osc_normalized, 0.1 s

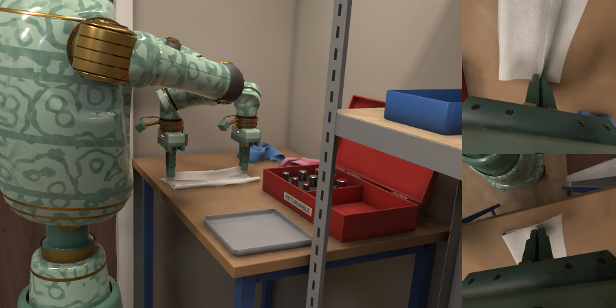R 299 148 33, 0 -1 -100, 0 100 -1, 3. L 533 155 34, 0 1 -100, 0 100 1, 3. Base. Camera -108 -1176 449, 40 88 -25, 92 -40 5

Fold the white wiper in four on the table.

[-0.001, 0.003, -0.013, 0.000, 0.000, 0.000, 0.90, -0.001, 0.002, -0.013, 0.000, 0.000, 0.000, 0.90, 0.000, 0.000, 0.000]
